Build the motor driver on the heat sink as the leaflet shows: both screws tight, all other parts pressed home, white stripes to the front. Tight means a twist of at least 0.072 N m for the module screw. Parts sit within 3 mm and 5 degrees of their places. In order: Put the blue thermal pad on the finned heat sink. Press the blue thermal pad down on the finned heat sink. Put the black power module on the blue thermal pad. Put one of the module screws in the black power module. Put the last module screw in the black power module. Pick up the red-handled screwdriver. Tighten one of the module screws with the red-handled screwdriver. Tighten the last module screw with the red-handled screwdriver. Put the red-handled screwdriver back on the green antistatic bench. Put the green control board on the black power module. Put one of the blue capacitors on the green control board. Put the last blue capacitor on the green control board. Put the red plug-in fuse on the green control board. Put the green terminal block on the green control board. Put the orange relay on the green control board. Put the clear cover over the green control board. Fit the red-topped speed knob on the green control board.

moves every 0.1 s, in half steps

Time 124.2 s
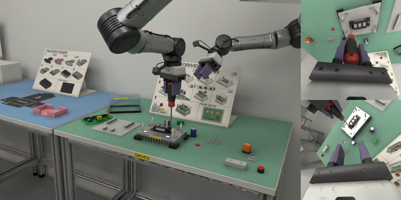C516 R553562560441569459464523590042e660515569 L522574531501600500446501584033e477509466

L501506498502614501500
L501506498502614501500e482464526
L501506498502614501500
L499506497502614501500
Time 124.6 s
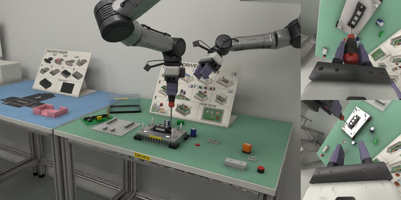C516 R553562560441569459464523590042e660515569 L522574531501600499528501596033e473502471

L499506497502614501500
L498506499502614501500
L500506500502614501500
L500506500502614501500
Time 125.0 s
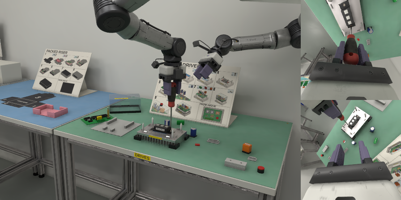C516 R553562560441569459464523590042e660515569 L522574531500600498591500541033e471495477

L498506499502614501500
L498506499502614501500
L500506500502606501500
L500506500502566501500
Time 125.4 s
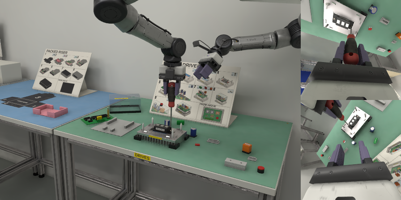C516 R553562560441569459464523590042e660515569 L522574531500600499592500460033e470489482

L500506500500524500500
hold
hold
L500498500502492501500
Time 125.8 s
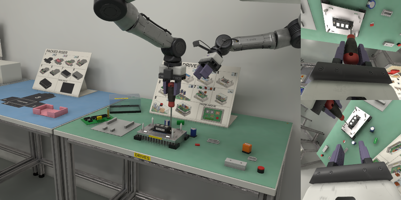C516 R553562560441569459464523590042e660515569 L522574531499600499587500451033e470488483

L500492500502478501500
L500490500502442501500
L501494498500406500500
L503498499500390500500
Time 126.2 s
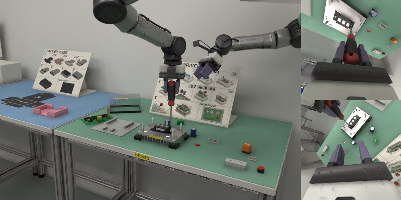C516 R553562560441569459464523590042e660515569 L522572531500600499600500491033e469491480

L502498501500386500500
L502500501500386500500
L502500501500386500500e508526480
L502500501500386500500
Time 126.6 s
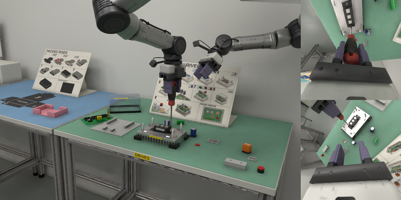C516 R553562560441569459464523590042e660515569 L522572531501600499571500570033e471497474

L499500502500386500500
L500502500500388500500
L502500501499386502500
L501500503499386502500
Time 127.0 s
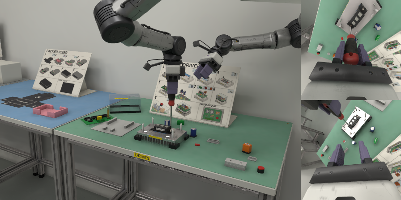C516 R553562560441569459464523590042e660515569 L522572531501600500492500600033e474504469

L501500503500386500500
L500500500500388500500
L500500500500388500500
L499500502502386501500e519530479
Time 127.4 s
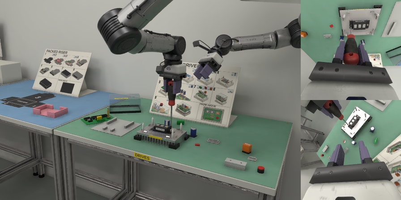C516 R553562560441569459464523590042e660515569 L522572531501600500419501559033e478511464

L497500501502386501500
L498500499500386500500
L500500500500386500500
L500500500500386500500
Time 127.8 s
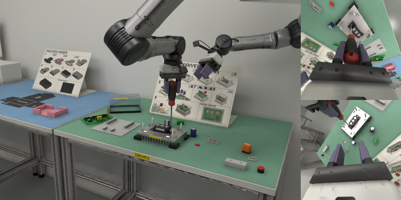C516 R553562560441569459464523590042e660515569 L522572532500600501403500476033e484519459

L500500500500388500500
L500502500500388500500
L498504499500394500500e540530485
L499510497499434502500
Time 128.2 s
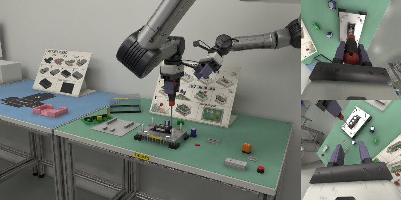C516 R553562560441569459464523590042e660515569 L522573531500600501453501412033e493526455

L500512500499486502500
L500508500500546500500
L500506500501592498500
L502506501501614498500
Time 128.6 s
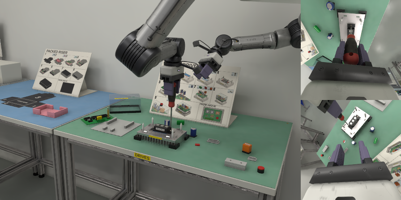C516 R553562560441569459464523590042e660515569 L521574532500600501432500426033e490524456

L504506501502618501500
L504506499502618501500
L503506499502618501500e463460524
L503506499500618500500
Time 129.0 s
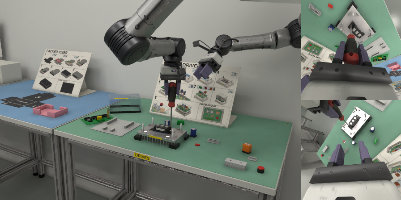C516 R553562560441569459464523590042e660515569 L522574532500600501400500505033e482516461

L503506499500618500500
L501506498502618501500
L501506498502618501500
L501506498500618500500
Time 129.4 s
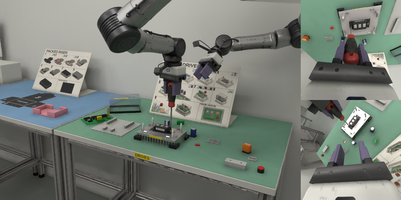C516 R553562560441569459464523590042e660515569 L522574531501600500441501580033e477509466

L501506498500616500500
L499506497502616501500
L499506497503618499500
L499506497502618501500
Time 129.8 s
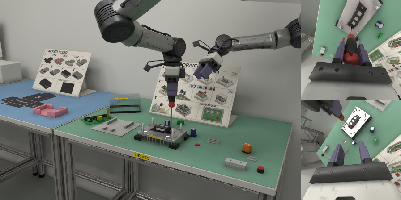C516 R553562560441569459464523590042e660515569 L522574531501600499523501597033e473502471

L501506498502618501500e487464529
L499504497502618501500
L498506499503618499500
L498504499502618501500
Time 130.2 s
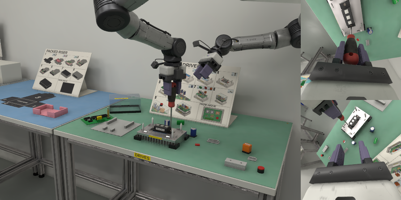C516 R553562560441569459464523590042e660515569 L522574531500600498590500544033e471494477

L500504500502618501500
L498504499502618501500
L497504501500610500500
L497504501500568500500
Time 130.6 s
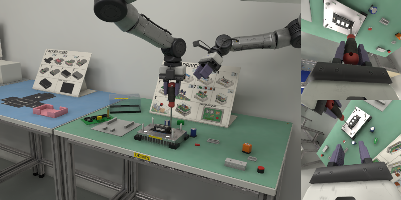C516 R553562560441569459464523590042e660515569 L522574531499600498592500461033e470488484

L500504500502526501500
hold
hold
L498498499502492501500
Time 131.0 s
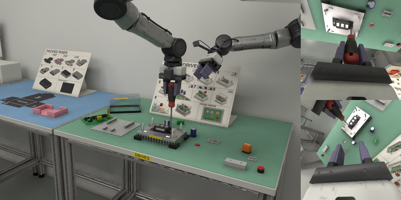C516 R553562560441569459464523590042e660515569 L522574531499600499587500451033e470487484

L498492499502478501500
L500490500500442500500
L500492500500406500500
L501498498500390500500
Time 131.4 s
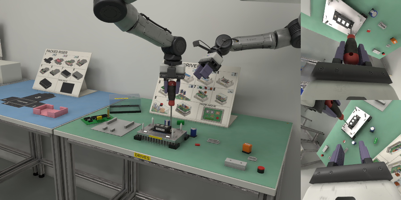C516 R553562560441569459464523590042e660515569 L522572531499600499600500492033e469490481

L503500499500388500500
L502500501500386500500
L500500500500386500500
L500500500500386500500
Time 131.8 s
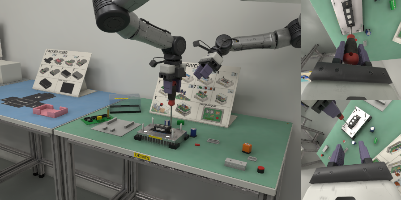C516 R553562560441569459464523590042e660515569 L522572531501600499571500570033e471497475

L502500501500386500500e508528480
L501500503499388502500
L501500503499388502500
L501500503502386501500
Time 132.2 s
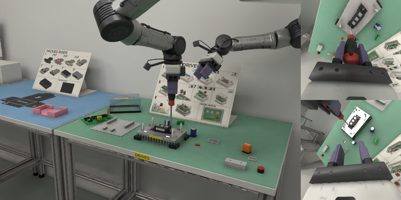C516 R553562560441569459464523590042e660515569 L522572531501600499493501600033e473503470

L502502501502386501500
L500500500500386500500
L499500502500386500500
L499500502500388500500
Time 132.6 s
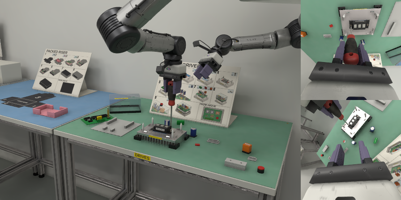C516 R553562560441569459464523590042e660515569 L522572532501600501419500559033e478511464

L500500500500386500500e523528480
L498500499500386500500
L497500501500386500500
L500500500500386500500
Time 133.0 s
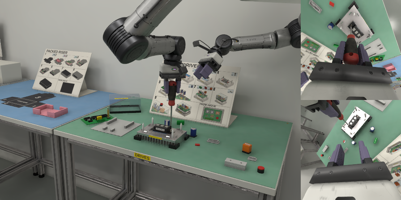C516 R553562560441569459464523590042e660515569 L522572532501600501403501476033e483518460

L500500500499388502500
L498502499499388502500
L498506499500394500500
L501510498500434500500e524520489
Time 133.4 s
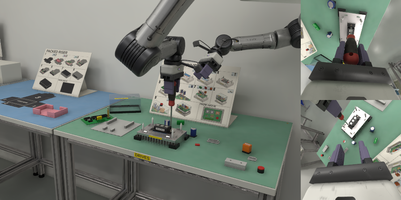C516 R553562560441569459464523590042e660515569 L521573532500600500453500412033e492526455

L500512500502484501500
L499508502502546501500
L501506503500594500500
L502506501500614500500
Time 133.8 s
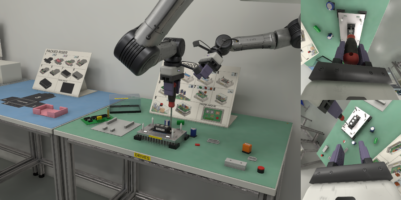C516 R553562560441569459464523590042e660515569 L522574532500600500432500426033e490523457

L502506501502618501500
L503506499502618501500
L503506499502618501500e464462522
L503506499502618501500
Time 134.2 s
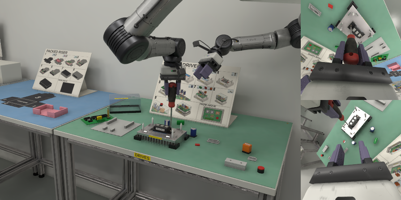C516 R553562560441569459464523590042e660515569 L522574532500600500400500505033e482516461

L501506498500618500500
L503506499500618500500
L501506498502618501500
L501506498502618501500
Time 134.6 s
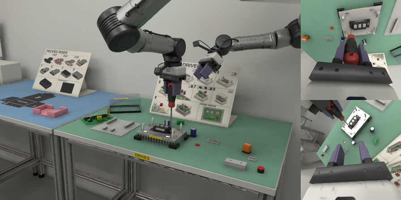C516 R553562560441569459464523590042e660515569 L522574532501600500440501580033e476508467

L501506498502618501500
L501506498502618501500
L499506497503618499500e484464526
L499506497503618499500
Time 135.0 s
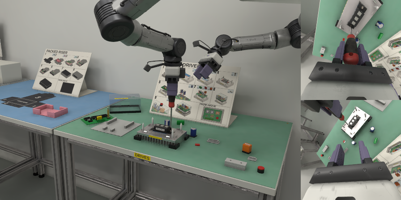C516 R553562560441569459464523590042e660515569 L522574531501600499524501597033e473501472

L499506497502618501500
L501506498502618501500
L498506499502618501500
L498506499502618501500
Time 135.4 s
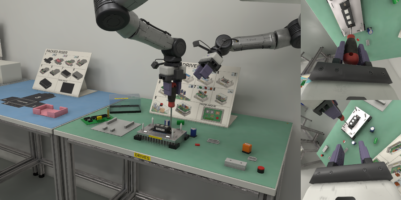C516 R553562560441569459464523590042e660515569 L522574531500600498590501544033e471494478

L498506499502618501500
L498506499502618501500
L498506499502610501500
L498506499502568501500
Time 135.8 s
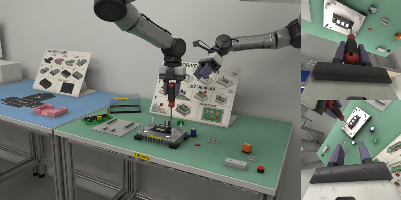C516 R553562560441569459464523590042e660515569 L522574531500600499592500461033e470487484

L500504500502524501500
hold
hold
L498498499502494501500
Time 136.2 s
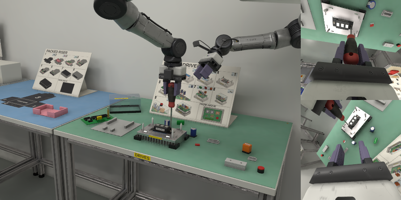C516 R553562560441569459464523590042e660515569 L522574531499600499588500452033e470486485

L498492499502480501500
L500490500500442500500
L500494500500406500500
L501498498500390500500e503524478
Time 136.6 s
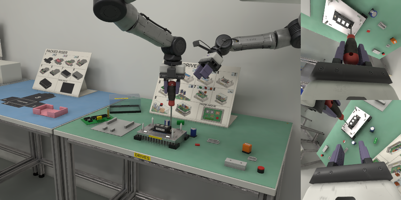C516 R553562560441569459464523590042e660515569 L522573531500600499600500492033e469489481

L503500499500388500500
L502500501500386500500
L502500501500386500500
L500500500499386502500
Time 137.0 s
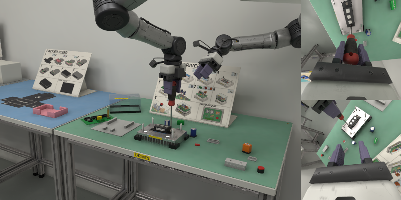C516 R553562560441569459464523590042e660515569 L522573531501600499571500570033e470495476

L502500501499386502500
L502500501500386500500
L499500502500388500500
L499500502500388500500
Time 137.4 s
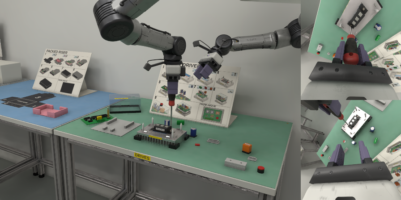C516 R553562560441569459464523590042e660515569 L522573531501600499493501600033e473503470

L501500503502386501500
L502500501502386501500e515528479
L500500500500386500500
L499500502500386500500
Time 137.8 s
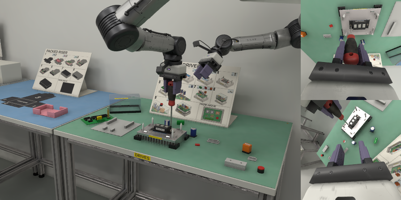C516 R553562560441569459464523590042e660515569 L522573531501600501419500559033e477509465

L499500502500386500500
L498500499500388500500
L498500499500388500500
L500500500500386500500
